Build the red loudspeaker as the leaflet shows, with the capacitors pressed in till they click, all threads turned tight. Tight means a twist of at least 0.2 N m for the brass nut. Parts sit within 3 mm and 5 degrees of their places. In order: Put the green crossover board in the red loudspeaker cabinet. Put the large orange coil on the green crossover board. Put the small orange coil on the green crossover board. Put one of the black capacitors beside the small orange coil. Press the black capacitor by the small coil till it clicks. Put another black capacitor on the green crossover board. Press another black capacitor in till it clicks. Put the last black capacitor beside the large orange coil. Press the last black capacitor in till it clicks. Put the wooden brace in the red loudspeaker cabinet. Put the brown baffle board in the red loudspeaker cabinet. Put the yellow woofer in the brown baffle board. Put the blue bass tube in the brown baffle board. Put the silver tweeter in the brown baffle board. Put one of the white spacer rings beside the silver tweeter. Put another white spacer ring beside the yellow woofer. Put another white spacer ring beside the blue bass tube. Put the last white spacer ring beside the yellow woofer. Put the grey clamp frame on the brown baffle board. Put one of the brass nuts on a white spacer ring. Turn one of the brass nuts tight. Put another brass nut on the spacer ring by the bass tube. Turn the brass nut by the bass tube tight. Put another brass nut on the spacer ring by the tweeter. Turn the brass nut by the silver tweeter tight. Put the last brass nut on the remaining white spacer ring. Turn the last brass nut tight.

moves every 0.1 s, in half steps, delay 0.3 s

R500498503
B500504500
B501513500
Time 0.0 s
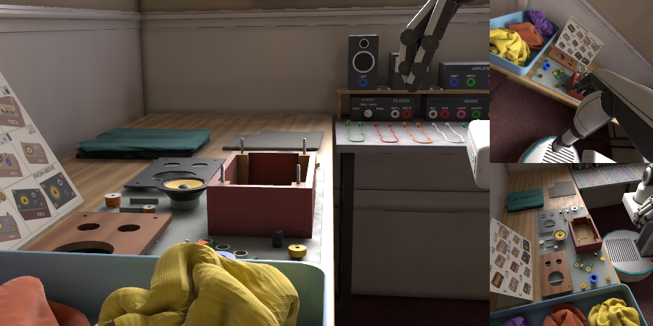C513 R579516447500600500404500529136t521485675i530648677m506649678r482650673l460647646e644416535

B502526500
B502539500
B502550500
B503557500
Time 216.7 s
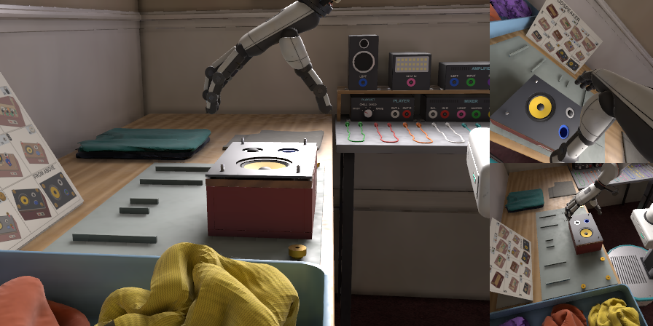C513 R511535516500600505401499513136t521466664i531667665m506668666r483667661l460665632e621410478

Rt502511505i501491504r505446438l508423438
Rt501505502r503486465l506469441
Rr501498489l501496475
Rl501500497
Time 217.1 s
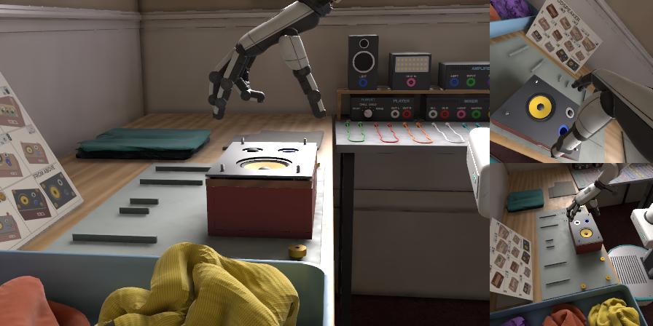C513 R511535516500600505401499514136t520481674i533649676m508652676r485562621l467568631e621410478

Rr500501495l501500497
R488500496t500505501i500491501m500494500r500500494
R462502487t500510501i500485501m500489500l500501496
R437506478t500512501i500485501m500487500
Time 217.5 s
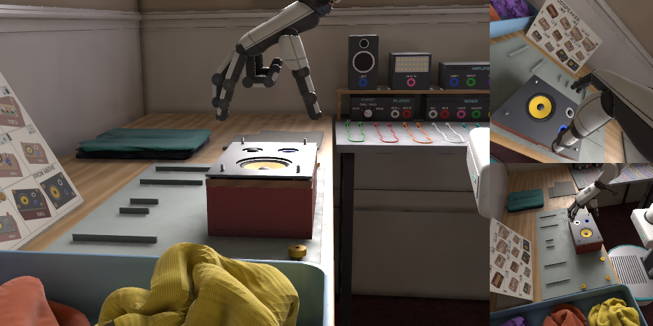C513 R511535516500600505401499513136t521484675i533649677m509649678r486557600l470554589e621410478

R418508469t500513500i500487500m500487500
R409508462t500513500i500487500m500487500
R408508457t500513500i500488500m500488500
R411510449t500514500i500488500m500488500
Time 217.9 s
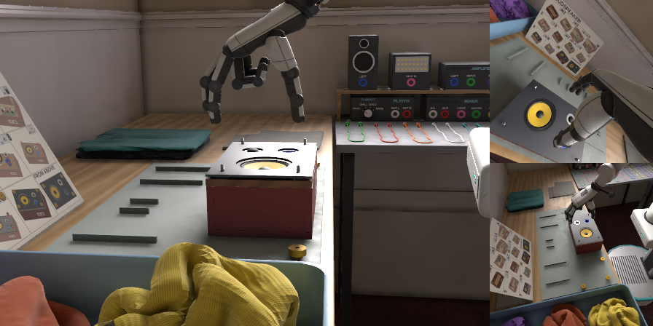C513 R501536512500600505401500513118t521495676i533633678m509637678r486557594l470556584e611411481

R416512443t500512500i500488500m500488500
R424514434498500503500t500511500i500488500m500488500
R440518423t500510500i500488500m500488500
R466520415t500510500i500488500m500488500
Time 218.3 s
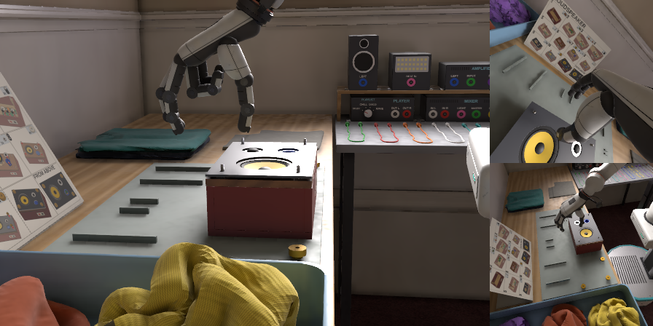C513 R481538502501600505401501513085t521512676i533617678m509621678r486557594l470556584e595415482

R495522412t500509500i500488500m500488500
R521522414498500503500t500509500i500489500m500488500
R541520421t500509500i500495500m500489500
R554518428t500510500i500496500m500495500
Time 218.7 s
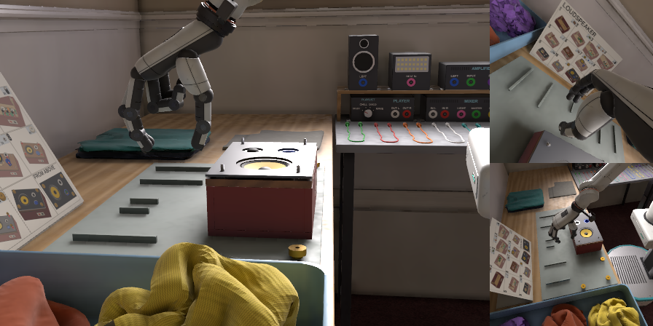C513 R470543485501600504401500513056t521525676i533601678m509605678r486557594l470556584e587418478

R563518432497500500500t500505500i501500500m501500500
R567518433i500497500m500498500r500500499
R574520433i500499500m500498500
R577522433t500501500m499500500
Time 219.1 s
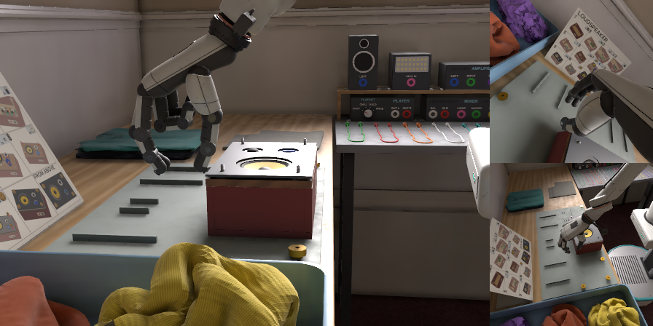C513 R479548468500600503401499513035t521536677i533593678m509594678r486557594l470556584e592416474

R576522432497500500500t501506499i500498499m500498499r500501499l500500499
R573524432t500504500i500501500m500499500r499500500l500500501
R571526431497500498500t500503500i500499500m500498500l501500500
R564530428t500506498i500497499m500496499r500501496l501501497
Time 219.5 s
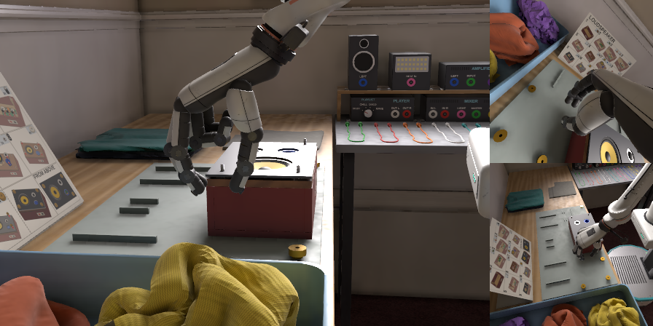C513 R495552452499600502401499513033t521538677i534591678m509594678r486557593l470556584e599413470

R551532428t500499500i500501500m500500501r500500501l501500500
R535532436m500501501l500500501
R518532451497500498500
R507524470t500499501m500501500
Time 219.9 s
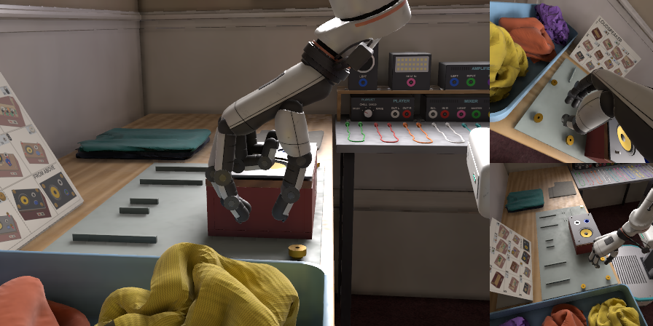C513 R510559434499600501401499513023t522544675i534589677m509590677r486557591l470556582e601414465

R503510490
R501500498
hold
hold
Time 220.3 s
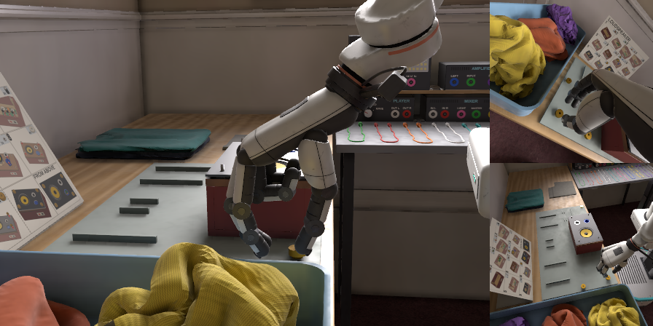C513 R513564426500600500401500513030t521541677i534592678m509592678r486557594l470556585e597416460

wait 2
R499498502
hold
R500498503
hold
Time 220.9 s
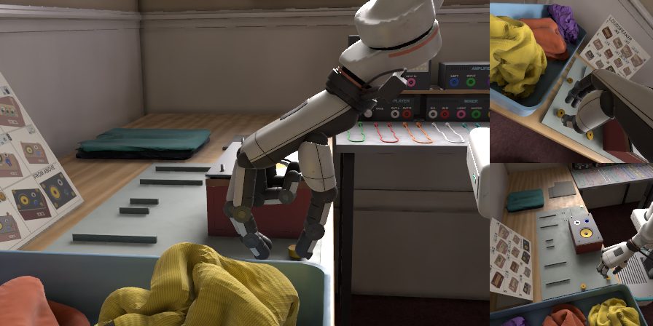C513 R513564426500600500401500513030t521541677i534592678m509592678r486557594l470556585e597416460

hold
R502524501
R502550501
R502556501
R502544501499500502500
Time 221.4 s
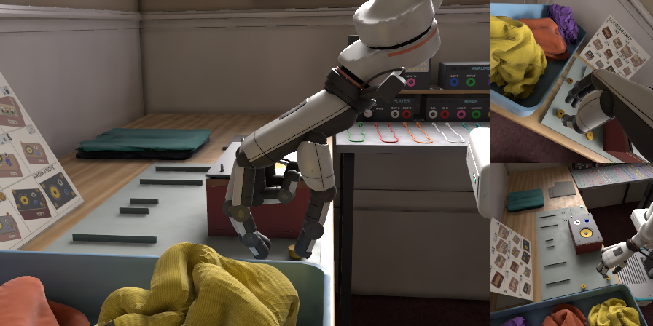C513 R513566426500600500401500513030t521541677i534592678m509592678r486557594l470556585e596416459

R502524501
hold
R502498501
hold
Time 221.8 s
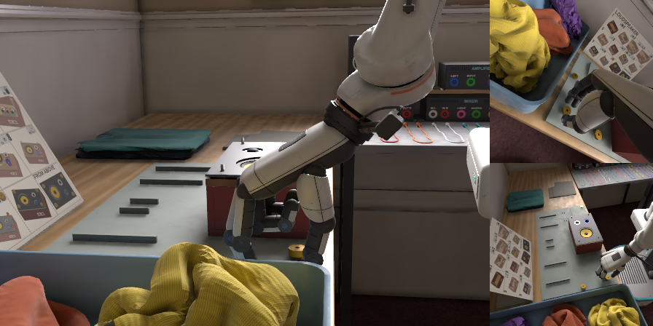C513 R513576426500600500401500513030t521541677i534592678m509592678r486557594l470556585e588420454

Rt500504500i500498500m500497500
Rt500506500i500496500m500495500
Rt500506500i500496500m500495500
R502498501t500505500i500496500m500495500
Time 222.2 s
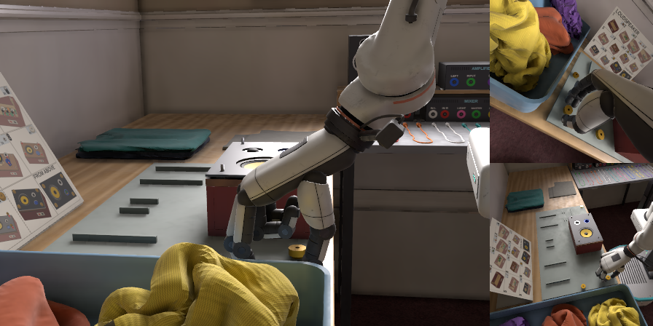C513 R513576426500600500401500513029t521542677i534592678m509592678r486557594l470556585e588420454

Rt500502500i500496500m500495500
Ri500499500m500499499
Rt500507498i500498499m500498498r500500498l501500499
Rt501513496i499497499m500496498r500500496l501500496
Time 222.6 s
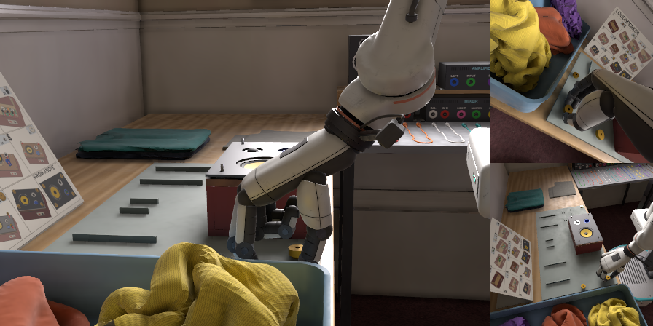C513 R513576426500600500401500513019t521546677i534587678m509586679r486557594l470556585e588420454

R502494501t501517495i499494498m500493497r500500496
R502470507t501515495r500500496l501501496
R504442515502504501500i499493498m500491497r500500496l501501496
R507422535502514501500r500501496
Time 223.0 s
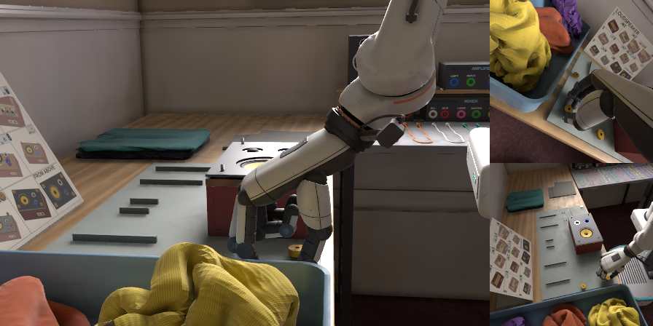C513 R513575426500600500401500513016t522549676i534587678m509587678r486557590l470556581e588420454

R511418553500522500500r500501496l500501497
R513428570498530499500t500513496r500501496l500501497
R515438581500534497500
R517450587501536498500r500501496l500501497
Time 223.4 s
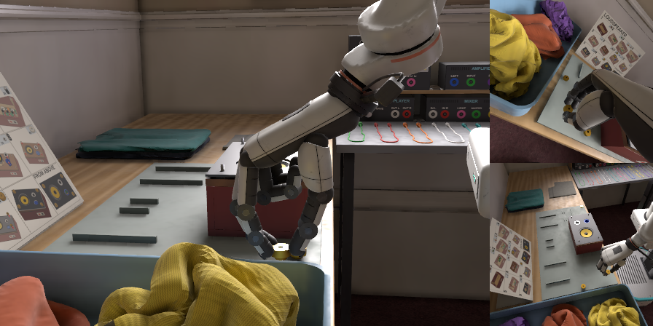C513 R514560433499600500403499523016t522549676i534587678m509586678r486557586l470557577e601414464

R517458587501536498500
R518466590502538497500
R516470589504538498500r499502498l500501498
R516474589503538500500
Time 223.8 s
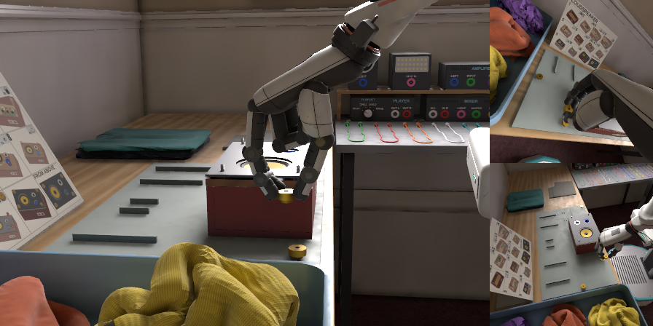C513 R517549451499600499412500547016t522549676i534587678m509586678r486558581l469559574e614410473

R517478587503536500500
R517486582503534500500r500502499
R513496570503530500500
R509510552503522500500
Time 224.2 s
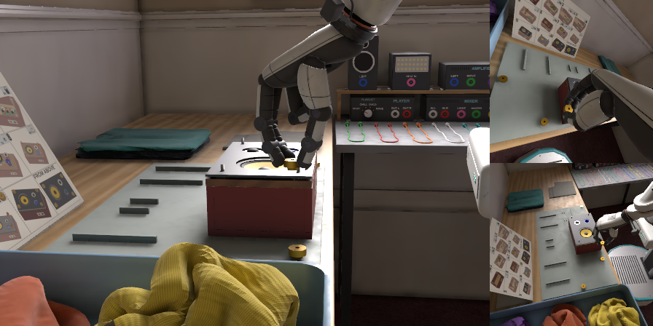C513 R520543470499600499428500569016t522549676i534587678m509586678r486560580l469560572e622410476

R505522534503514500500
R503516517503508500500
R502506507
hold
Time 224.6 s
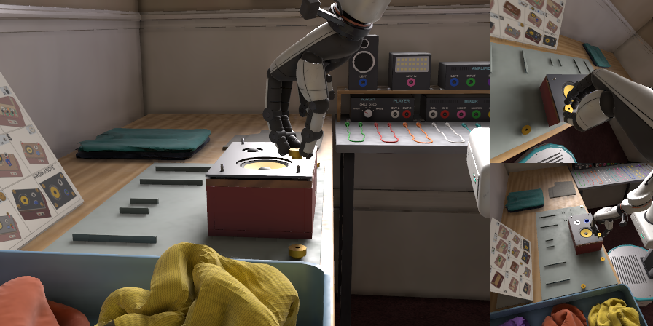C513 R522545482499600499441500581016t522549676i534587678m509586678r486561579l469560572e620410476

hold
hold
R503500500
R504502501
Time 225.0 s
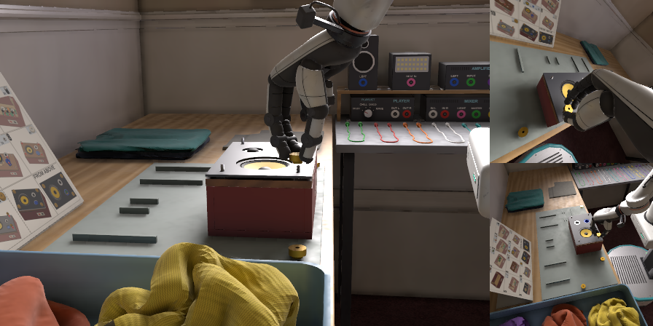C513 R522546482499600500442499581016t522549676i534587678m509586678r486561579l469560572e619410476

R504502501
R502504501
R502504501
R502504501
R502506501
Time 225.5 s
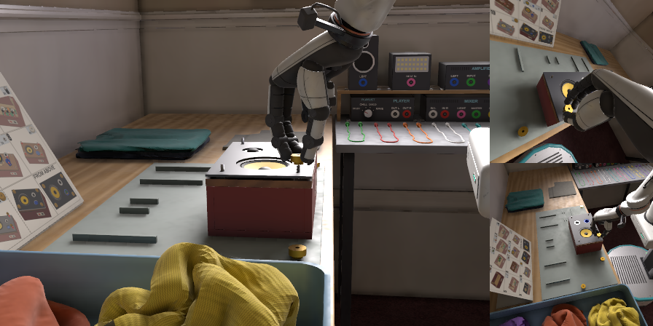C513 R523546482499600500442499581016t522549676i534587678m509586678r486561579l469560572e619410476

R502506501
R502506501
R502504501
R502504501
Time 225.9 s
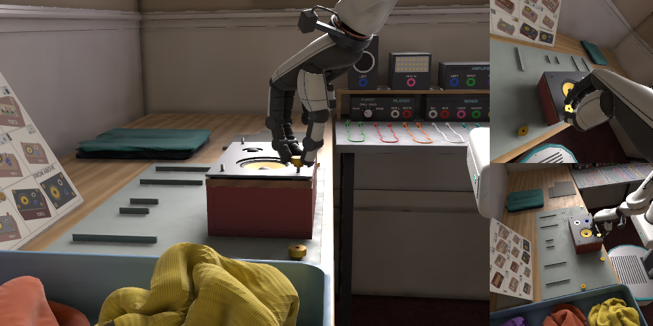C513 R523547482499600500442499581016t522549676i534587678m509586678r486561579l469560572e618410475

R502498501
hold
hold
hold
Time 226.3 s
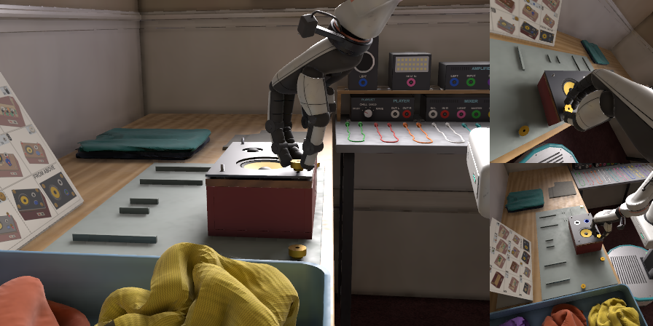C513 R523548482499600500442499581016t522549676i534587678m509585678r486561579l469560572e617410475

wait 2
R500498503500508500500
R499500504500544500500
R496500505498582499500
R498500503498600499500
R498500503501604498500
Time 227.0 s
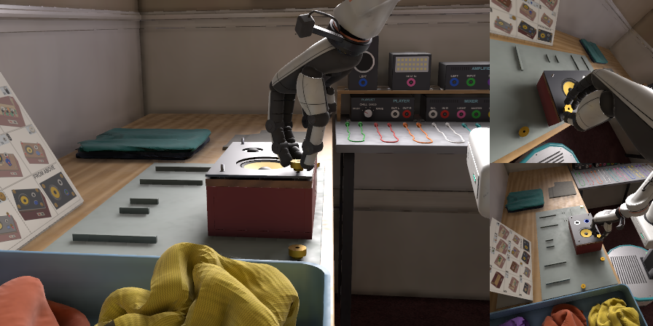C513 R522548482499600500453500588016t522548676i534586678m509585678r486561579l469560572e613411474

R498500503501604498500
R499500504500602497500
R499500504498604499500
R499500504498602499500
